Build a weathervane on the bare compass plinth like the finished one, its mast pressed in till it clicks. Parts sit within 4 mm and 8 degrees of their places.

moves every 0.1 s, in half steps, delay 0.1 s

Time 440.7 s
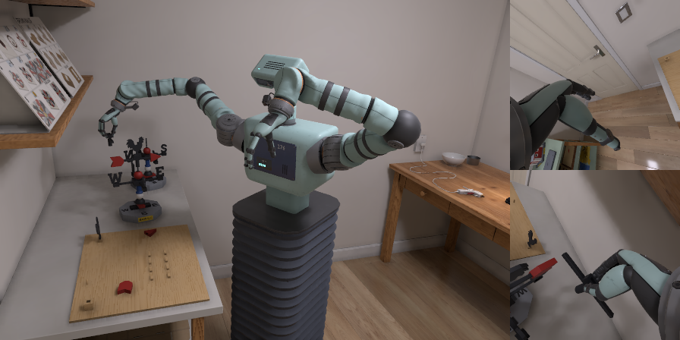C520 R345615649500600500423500436008t513529604i513549604m504548605e434566676 L501577477500600500562500578081t513510603i518411604m503410605e586557482

B469490500
B458486500
B449483500
Rt501528486 B444481500
B443481500
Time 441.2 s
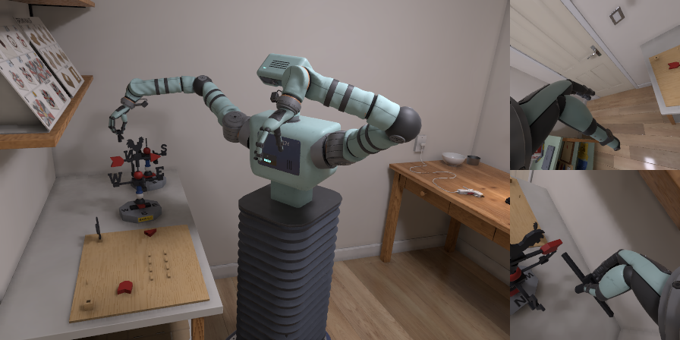C520 R354615670500600500423500436008t513529604i514549604m504548605e443566700 L509577499500600500562500578081t513510603i518411604m503410605e595556506

B447482500
B453484500
R500496491500500500500 B462487500
R500496491 B473491500
B487496500
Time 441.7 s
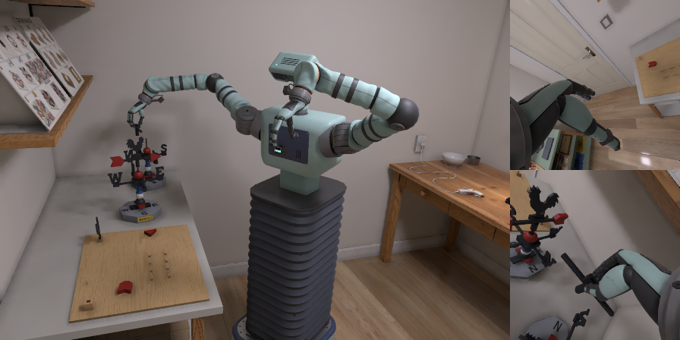C520 R363615696500600499423500436008t512529604i514549604m504549605e451566722 L518577525500600500562500578081t513510603i518411604m503410605e603557529

Rt501528486i503481491
hold
hold
hold
hold
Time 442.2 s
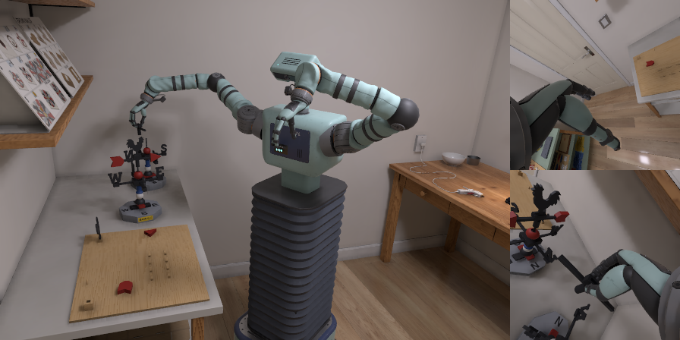C520 R363615696500600500423500436008t510529604i516549604m504550605e451566723 L518578524500600501562499578081t513510603i518411604m503410605e603557530

Rt504528487i501482492m500487493
hold
hold
hold
R500498513t506529487
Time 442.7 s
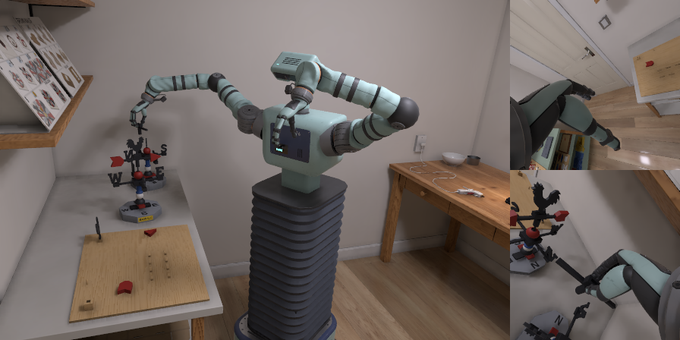C520 R363615697500600500423500436008t508529604i514549604m504550605e451566723 L519577526500600500562500578081t513510603i518411604m503410605e603557530

R500502536e500516509
R502506559e500528513
R500508576e498532513
R498514584e494534508
R497518586t507529486m500488494e488538505
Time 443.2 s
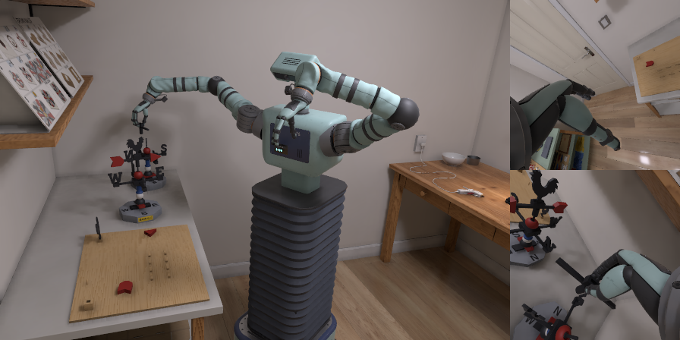C520 R362617711500600499423499436008t509528604i514548604m504549605e451573726 L519577526500600500562500578081t513510603i518411604m503410605e603556530

R498520575e487538500
R501520561e487534498
R502522544e488528496
R502518528e491518495
R503510513e496512498
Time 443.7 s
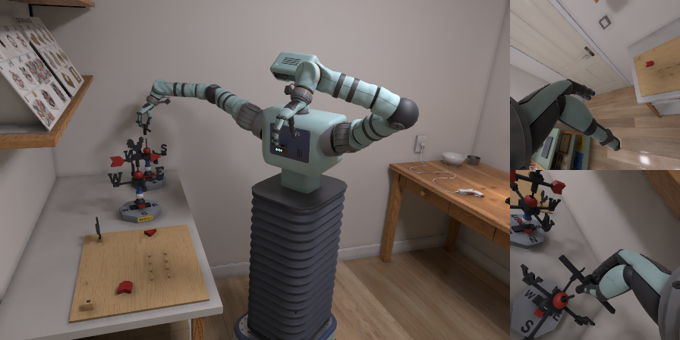C520 R362624727500600499423499436008t511528604i514549604m503548605e448581726 L518577526500600500562500578081t513510603i518411604m503410605e603557530

hold
hold
hold
hold
Rt503530485i503481491m501490495
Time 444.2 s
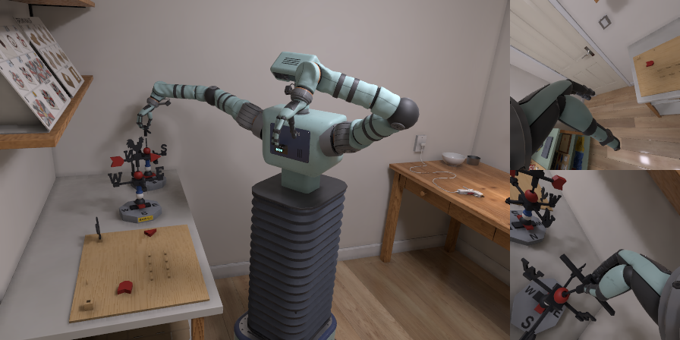C520 R361626729500600500423500436008t512528604i514549604m503548605e447582726 L519577526500600500562500578081t513510603i518411604m503410605e603557530

Re497510501
Re496524503
Ri501482492e496526503
Re497526501
hold
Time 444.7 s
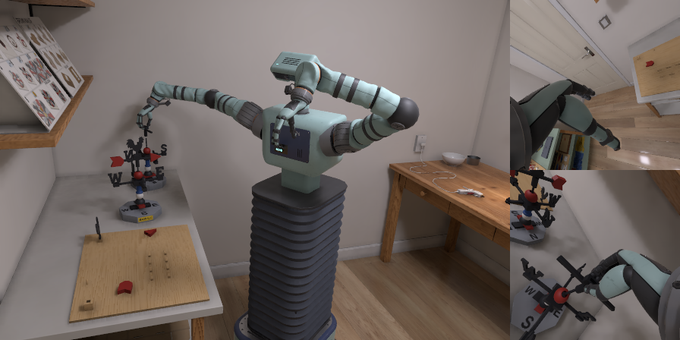C520 R361626729500600500423500436008t511528604i518548605m504550605e447587726 L518577526500600500562500578081t513510603i518411604m503410605e603557530

Ri498485493m500488494e498512499
hold
Rt506529486m500487493
Rt507529486i500483492m500487494
hold
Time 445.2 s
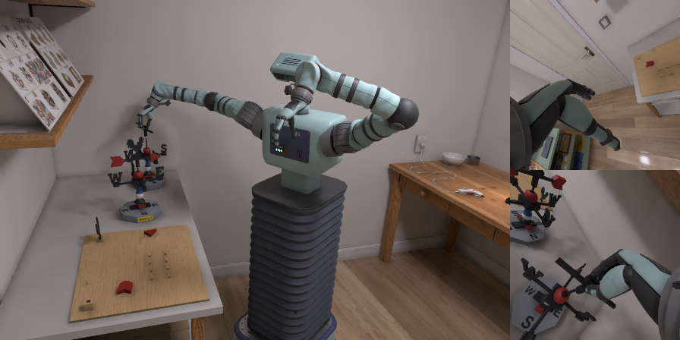C520 R361626729500600500423500436008t509529604i516549605m503550605e447589726 L519577526500600500562500578081t513510603i518411604m503410605e603557530

R504498500500502500500
R505502498498508504500m502489495
R507506499497510505500
R507506499498508504500
R504504500499506502500
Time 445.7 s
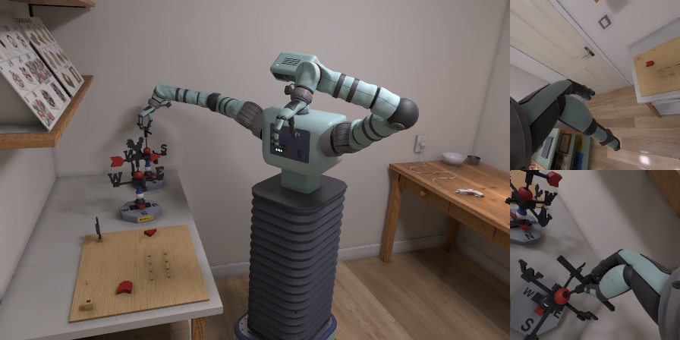C520 R362627728498600499419498441008t511528604i517549605m504549605e451591729 L519577526500600500562500578081t513510603i518411604m503410605e603557530

R503502499
R503500499
R503498499
R504498500
hold
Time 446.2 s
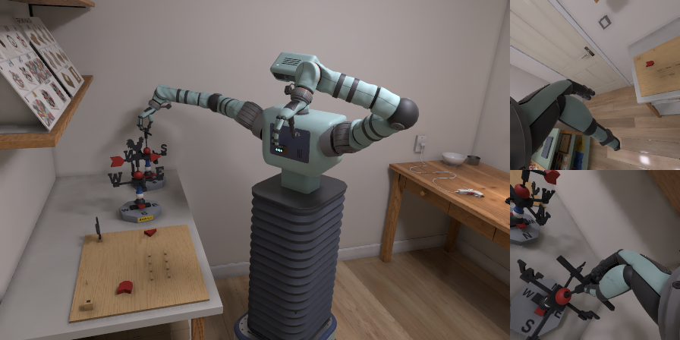C520 R362628728498600499419497442008t511528604i517549605m504549605e451591729 L518577526500600500562500578081t513510603i518411604m503410605e603557530

hold
R504498502t506529486m500488494
hold
R502498501
hold
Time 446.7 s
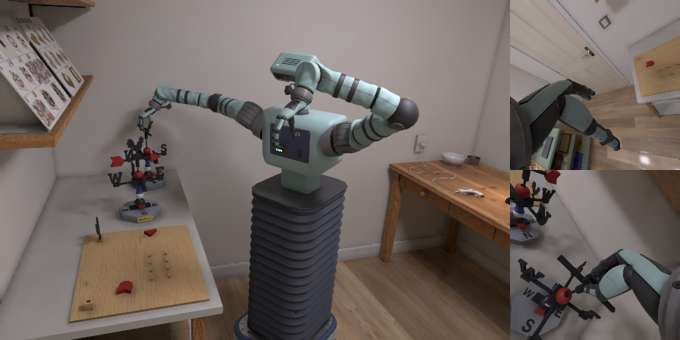C520 R362629728497600499419497442008t512528604i517549605m503549605e451591729 L519577526500600500562500578081t513510603i518411604m503410605e603557530

hold
hold
R504496500
Rt504530485m501490495
hold
hold
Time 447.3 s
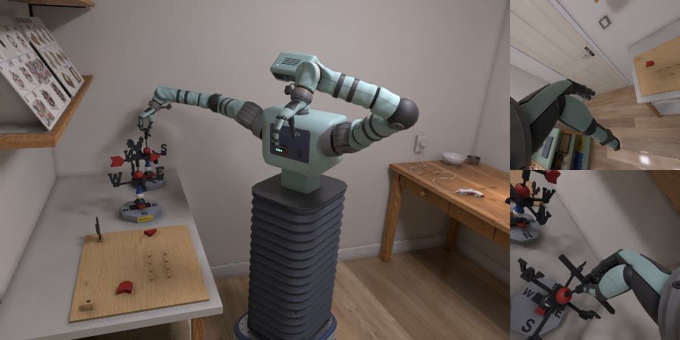C520 R362629728497600499419497442008t513528604i517549605m503548605e451591729 L519577526500600500562500578081t513510603i518411604m503410605e603557530

hold
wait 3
R504502500500496500500
R504510502500492500500
R502512501499490497500
R502512501499490497500
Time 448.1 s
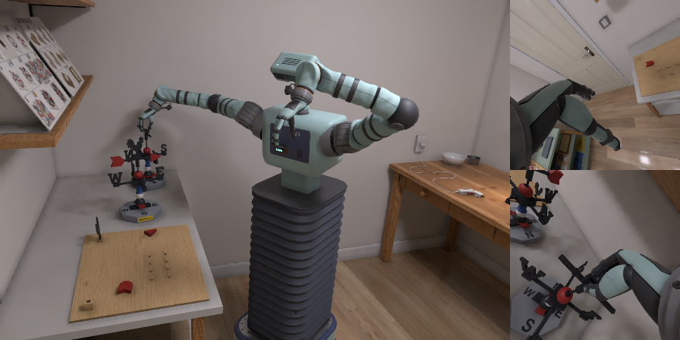C520 R362631729498600498421497439008t513528604i517549605m503548605e449592728 L519577526500600500562500578081t513510603i518411604m503410605e603557530

R502512501501490498500
R502512501501490498500
R504510500501490498500
R504508500501492498500
R504504502
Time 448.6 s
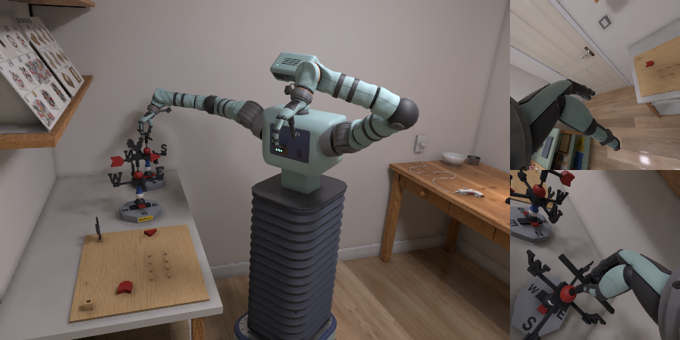C520 R362635729500600499427499432008t513528604i517549605m503548605e446593725 L518577526500600500562500578081t513510603i518411604m503410605e603557530

R504500502500498500500
hold
hold
R502500501500514500500
R502500501500530500500e532512525
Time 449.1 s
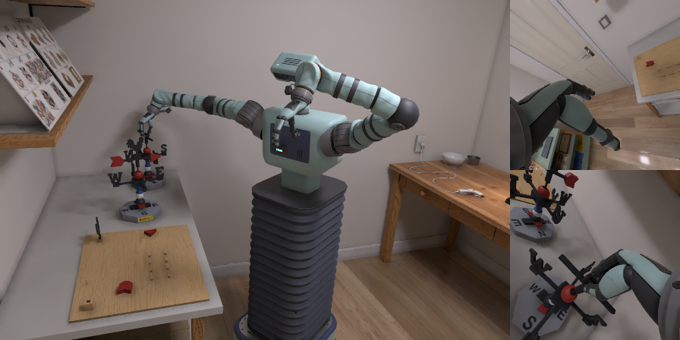C520 R362635728500600499427499431008t513528604i517549605m503548605e446593725 L519578525500600500562500578081t513510603i518411604m503410605e603557530

R502500501500536500500
R502500501500534500500
R502500501499534502500
R502500501499536502500t503529486
R502500501500536500500
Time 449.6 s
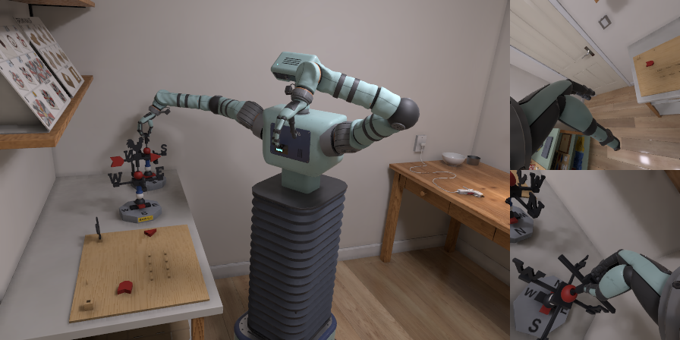C520 R362635728500600499409499458008t512528604i517549605m503549605e454593731 L519577526500600500562500578081t513510603i518411604m503410605e603557530

R502500501498534499500
R500500500498534499500
R499500502500536500500
R501500503500536500500
R502500501500534500500
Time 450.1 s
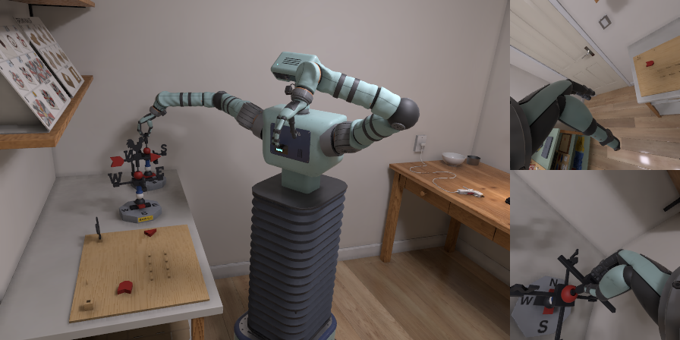C520 R361635728500600498401500486008t512528604i517549605m503549605e457588732 L519577526500600500562500578081t513510603i518411604m503410605e603557530

R502500501500534500500
R500500500500536500500
R500500500499536502500
R501500503501532503500
R502500501500520500500
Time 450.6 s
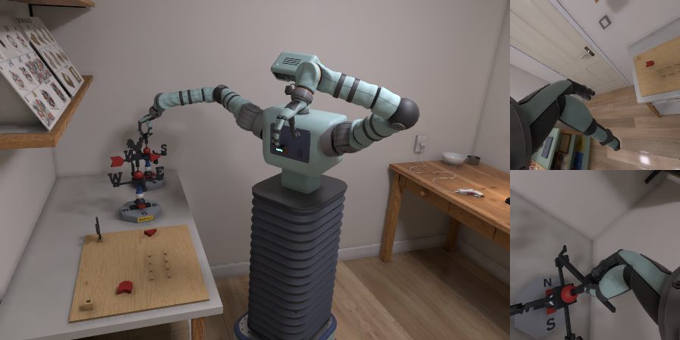C520 R361635728499600498402500519008t512528604i517549605m503549605e457581731 L519577526500600500562500578081t513510603i518411604m503410605e603557530

hold
R502500501500502500500
hold
hold
Rt503523490i500487494m500492496
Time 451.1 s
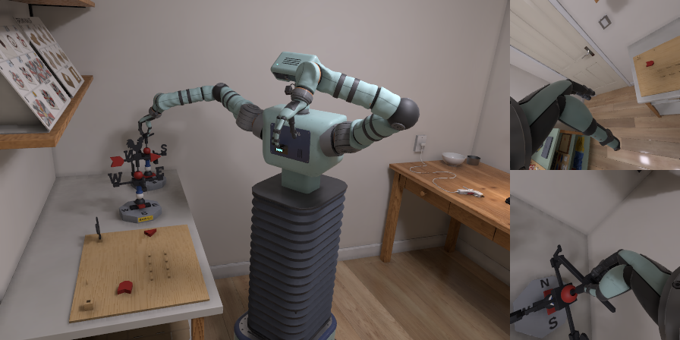C520 R361635729499600499404499527008t512528604i517549605m503549605e456579731 L519577526500600500562500578081t513510603i518411604m503410605e603557530

Rt501508498i500495499m500497499
Rt500499500i500501500m500501500
Rt500499500i500501500
Rt500499500i500502500m500502500
Rt500498500i500502500m500502500
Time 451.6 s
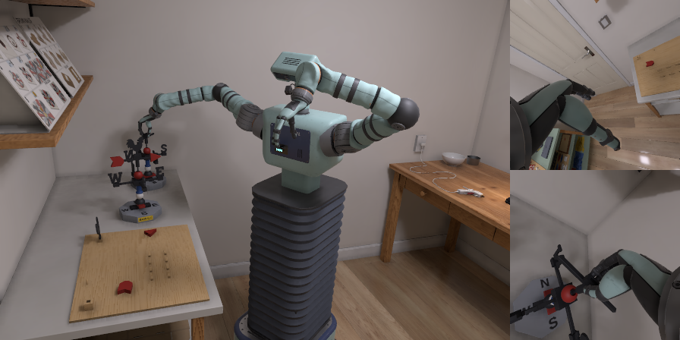C520 R361636729499600499404499527012t511526604i517551605m503551605e456579731 L519577526500600500562500578081t513510603i518411604m503410605e603557530

Rt500495500i500506500m500507500
Rt501490500i500509500m500509500
Rt501493500i501507500
hold
Ri501502500
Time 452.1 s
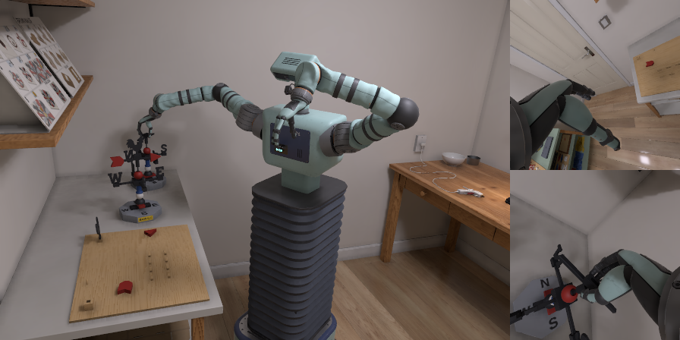C520 R361636729499600499404499528030t512518604i518560605m503560605e456579731 L518577526500600500562500578081t513510603i518411604m503410605e603557530

Rm501501500
R502492501
R504476500
R504456500
R504430500e505496503
R504412497e504494500
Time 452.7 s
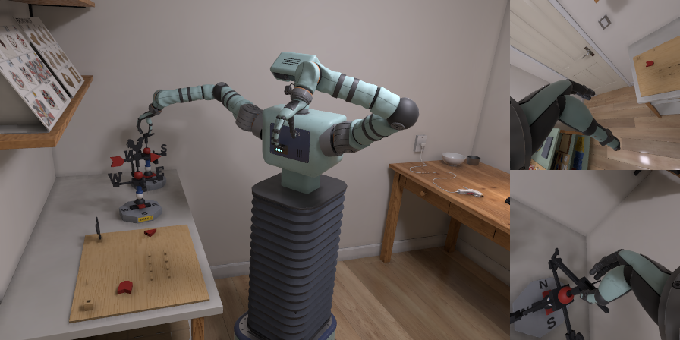C520 R361629729499600499404499528031t512517604i518561605m504561605e457578731 L518577526500600500562500578081t513510603i518411604m503410605e603557530

R505400487503502499500e498486495
R506398474505502498500
R508404457505502498500
R512418437505504498500
R515440418508504497500
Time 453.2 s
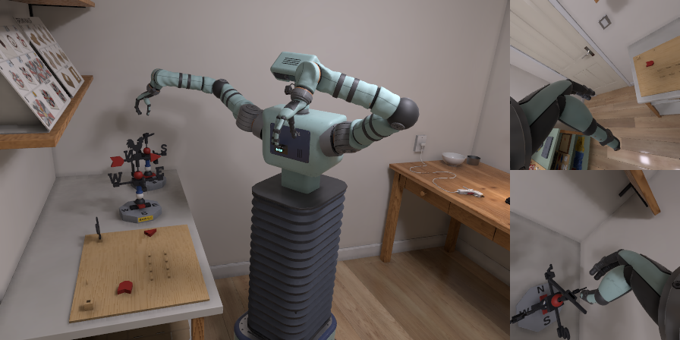C520 R362602719500600502404500530031t512517604i518561605m504561605e455572728 L519577526500600500562500578081t513510603i518411604m503410605e603557530

R517460403508502497500
R520480398505502498500e474492480
R523496397505502498500e471496478
R523506397505502498500
R526512396504502497500
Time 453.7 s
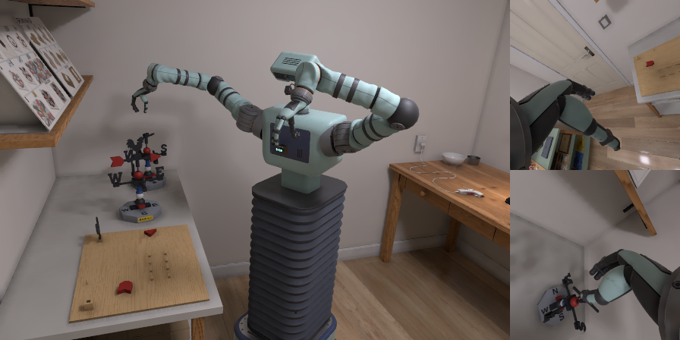C520 R366598695502600509405499532031t512517604i518561605m504561605e450570724 L518577526500600500562500578081t513510603i518411604m503410605e603557530

R529514398504502497500
R533512400504502497500
R539508401503500499500
R542504403503500499500
R546502405
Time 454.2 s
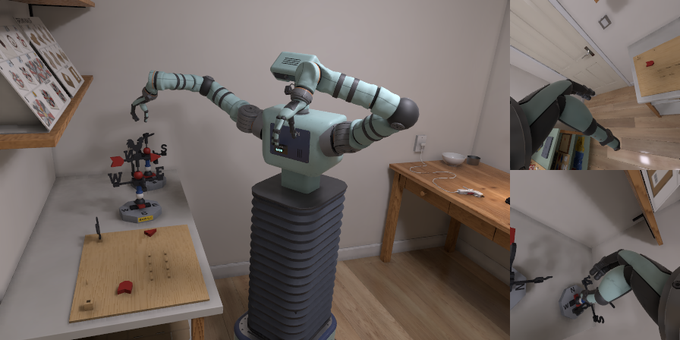C520 R376602664504599513406499533031t512517604i518561605m504561605e438569712 L519577526500600500562500578081t513510603i518411604m503410605e603557530

R548504405501500498500
R550510406501498498500
R547520407
R542532409498498499500e463510436
R535544413498498499500e466510434
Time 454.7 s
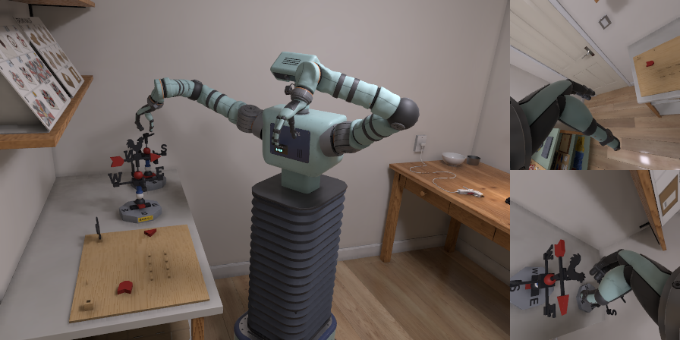C520 R387607638504599514405500531031t512517604i518561605m504561605e426572697 L519577525500600500562500578081t513510603i518411604m503410605e603557530

R530552419497496501500e471512434
R525560423497496501500e473522435
R522568426496496500500
R517574430496496500500
R514578437496494500500
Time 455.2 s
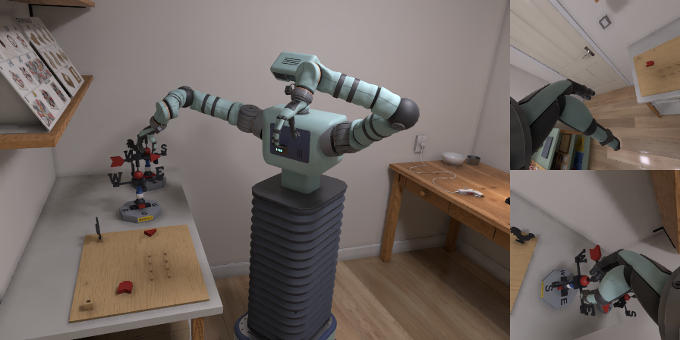C520 R393626616503599512404500528031t512517604i518561605m504561605e419579679 L519577525500600500562500578081t513510603i518411604m503410605e603556530

R511582443495494502500
R510586449493494501500
R510590454493494501500
R508594462492494503500
R506596467492494503500
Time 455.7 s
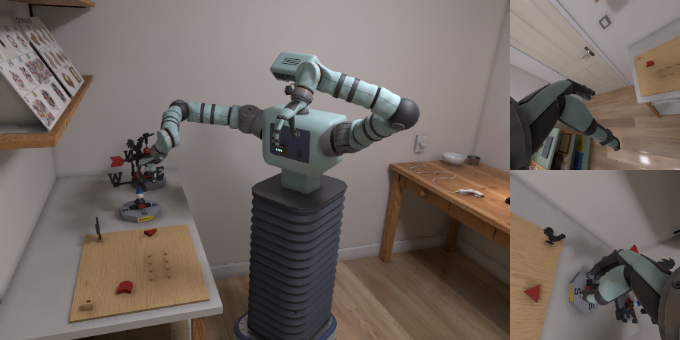C520 R395651602502600508403500523031t512517604i518561605m504561605e416593667 L519577525500600500562500578081t513510603i518411604m503410605e604556530

R505598473493494501500
R504598479493494501500
R503594486492494503500
R503588490492494503500
R502574496495494502500
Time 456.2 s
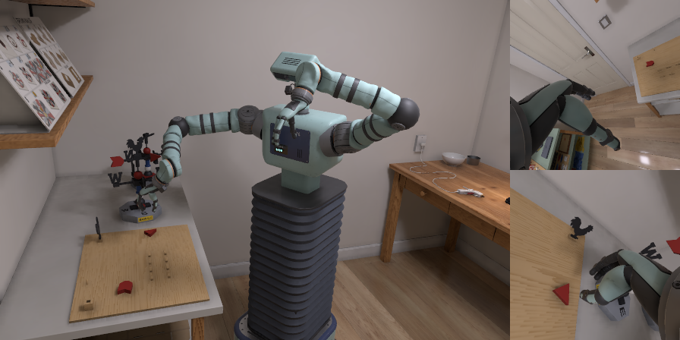C520 R396678595501600502402501518031t512517604i518561605m504561605e417609661 L519577525500600500562500578081t513510603i518411604m503410605e604556530

R500558500
R500544500497498501500
R502534501
R501518503
hold
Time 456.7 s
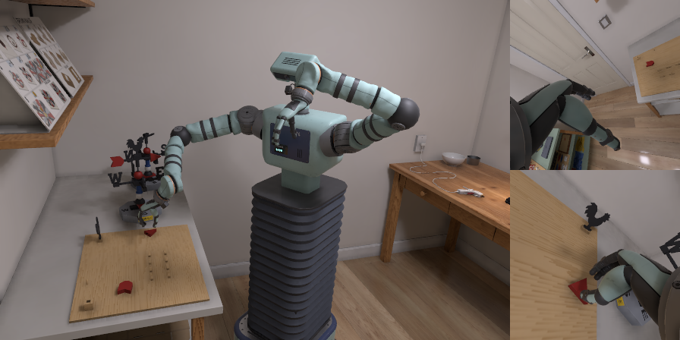C520 R396690595501600500401500516031t512517604i518561605m504561605e419616660 L519577525500600500562500578081t513510603i518411604m503410605e604556530

hold
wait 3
R499498502
hold
hold
hold
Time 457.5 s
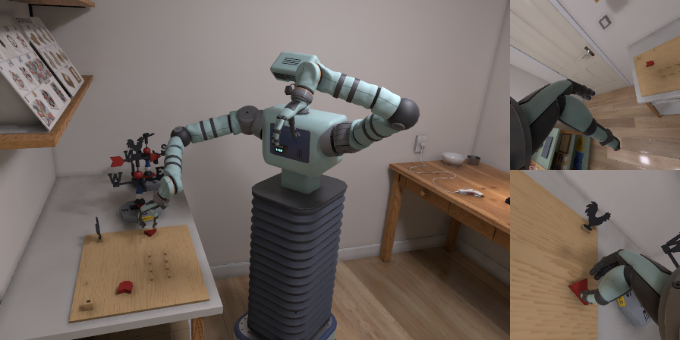C520 R396690595500600500401500516031t512517604i518561605m504561605e419616660 L519577525500600500562500578081t513510603i518411604m503410605e604556530

R501506503t500495500i500506500m500506500
R501516503499500502500t500493500i500507500m500507500
R502520501
R502520501
R499520502
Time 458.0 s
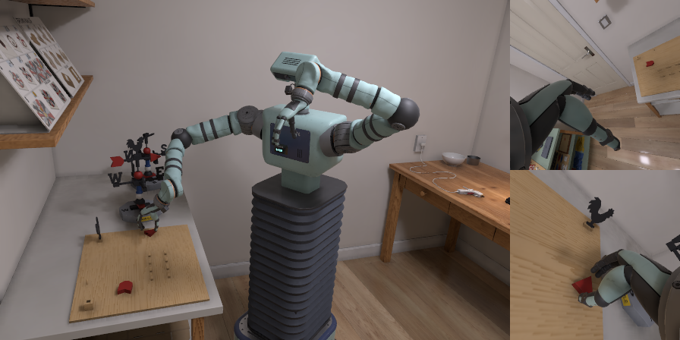C520 R396694595500600500401500516043t512511604i518567605m504567605e419618660 L519577525500600500562500578081t513510603i518411604m503410605e604556530

R501518503
R502508501
R502500501
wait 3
Rt501504500i500497500m500497500
Rt501509500i500492500m500492500
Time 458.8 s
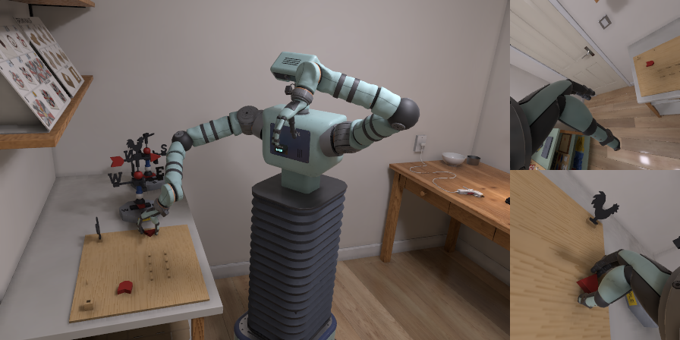C520 R396698595500600500401500516044t512511604i518567605m504567605e420621659 L519577525500600500562500578081t513510603i518411604m503410605e604556530

Rt501503500i500499500m500499500
Rt500507500i500497500m500498500
Rt501512498i500493499m500497499
Rt501516497i499490499m500494499
R502494501t501513497i500491499m500494499
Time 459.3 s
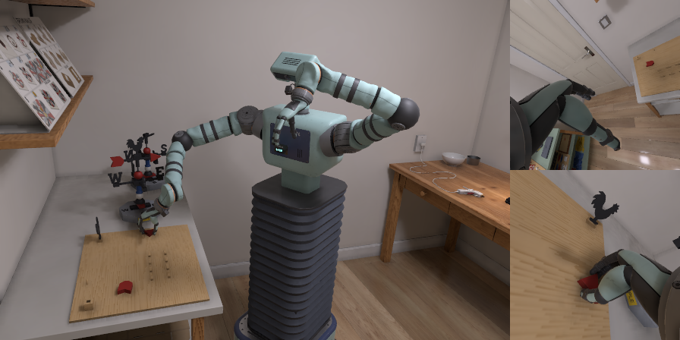C520 R396698595500600500401500516027t513521604i518560605m504563605e420621659 L519577525500600500562500578081t513510603i518411604m503410605e604556530

R502478501t500511497i499492498m500493498
R501458503499498502500t500511497
R500432504499494502500i499492498m500493498
R500410504498490504500t501512497i500493499
R499396506496484507500
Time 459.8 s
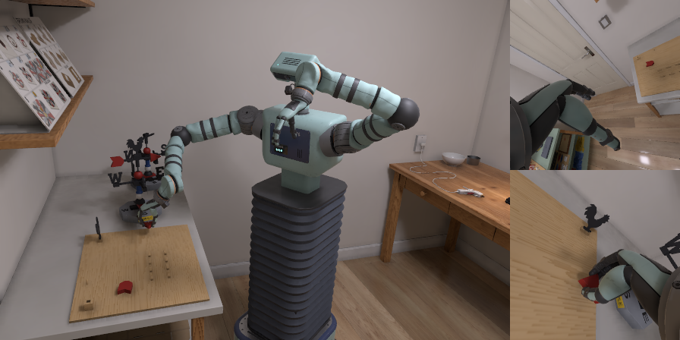C520 R396687595498600499401499513024t513523604i518557605m503561605e419616662 L519577525500600500562500578081t513510603i518411604m503410605e604556530

R498392513497478510500e488436541
R496390516499476511500e492432543
R495390520499476511500
R493396523500476509500
R492404525502478510500
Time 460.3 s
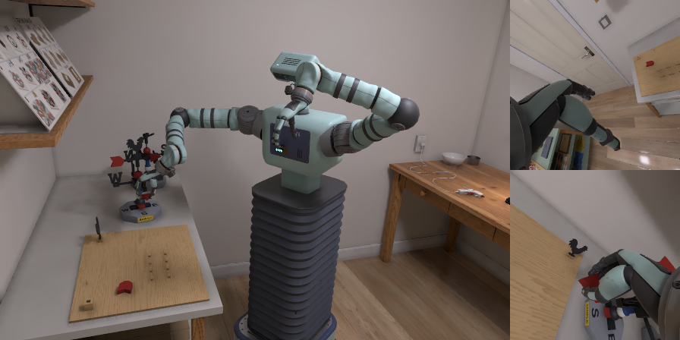C520 R394655600489599496401488489022t513524604i519557605m502560605e417596677 L519577525500600500562500578081t513510603i518411604m503410605e603557530

R491426522503484508500
R494450517502488505500
R498474508
R501490503
hold
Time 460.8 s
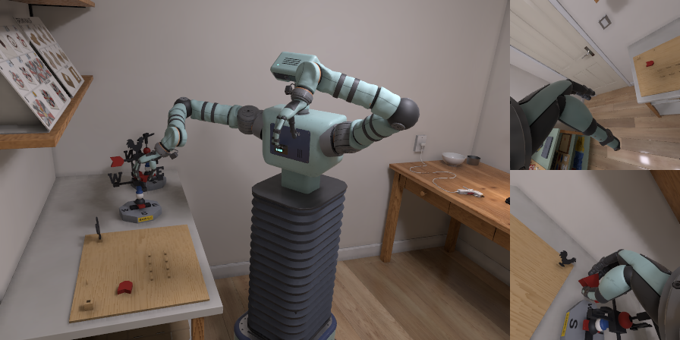C520 R392643603485599495403484480022t513524604i519557605m502560605e418589684 L519577526500600500562500578081t513510603i518411604m503410605e603557530

hold
hold
Re499522502
Re498548504
R502498501e500564504
Re502570501
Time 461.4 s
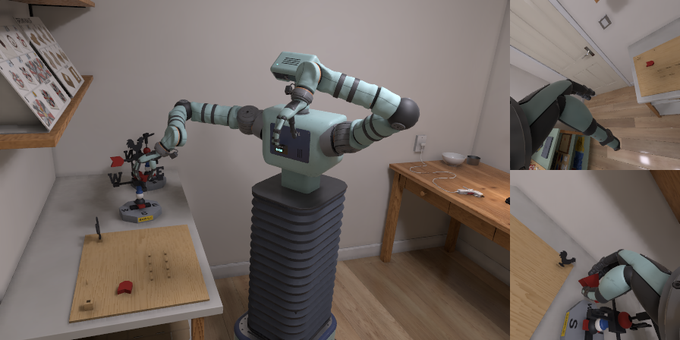C520 R392643603485599496403484480022t513524604i519557605m502560605e418598685 L519578526500600500562500578081t513510603i518411604m503410605e603557530

Re505572503
Re509584496
Re514590489
Re521598481
Re530602472
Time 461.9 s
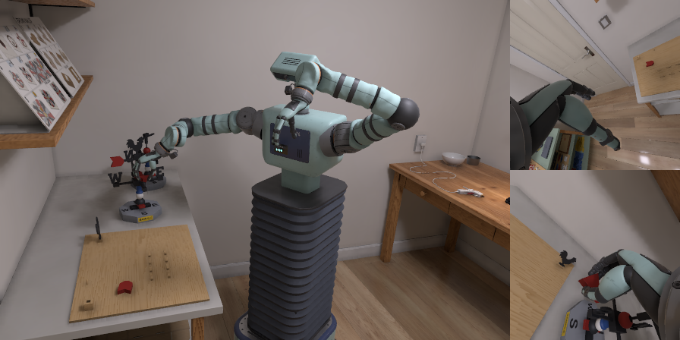C520 R392643603485599495403484480022t513524604i519557605m502560605e421620683 L519577525500600500562500578081t513510603i518411604m503410605e603557530

Rt500511497i498493498m502494499e537602463
Re539590459
R502498501e525554472
Re508518488
hold
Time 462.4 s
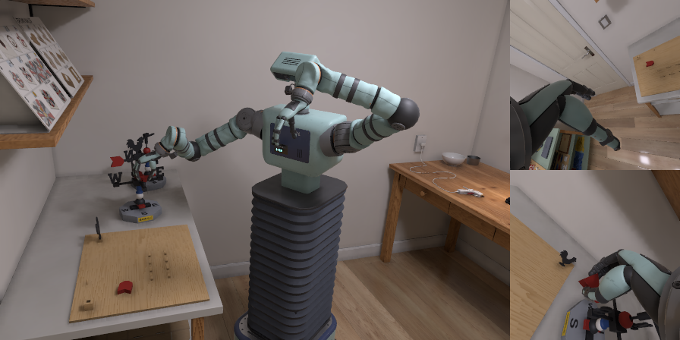C520 R392643603485599495403484480023t512523604i518557605m503561605e429638676 L519577525500600500562500578081t513510603i518411604m503410605e603557530

hold
hold
R500478509501494503500
R495458518502490505500
R489436530503486508500t502510497i499494498
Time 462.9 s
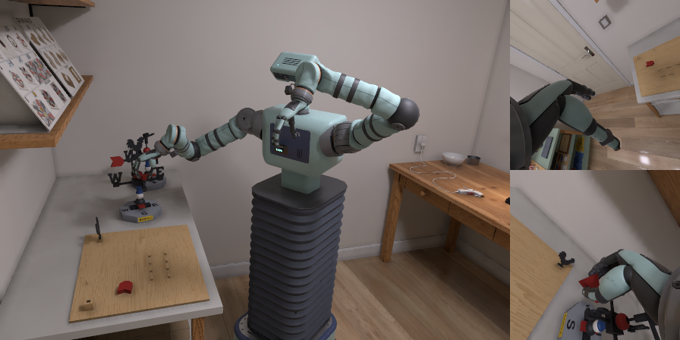C520 R391641604483599496404483477023t512523604i518557605m503561605e428638677 L519577525500600500562500578081t513510603i518411604m503410605e603557530

R485422542504480511500
R482416554506478514500
R480414562508480515500
R479420568509480513500
R476426573509482513500t502512497e507478548
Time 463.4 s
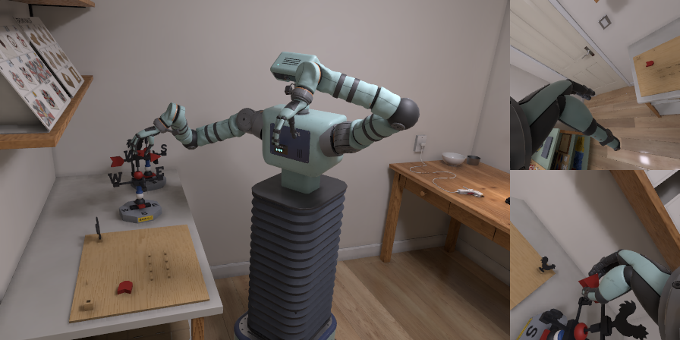C520 R385618620472596497414473457023t512523604i518556605m503561605e425625691 L519577526500600500562500578081t513510603i518411604m503410605e603557530

R476434578511484514500e512490542
R478444583512486517500e516498539
R477452589512488517500e520510539
R479460595512488517500e523518534
R482466598513492518500e524526528
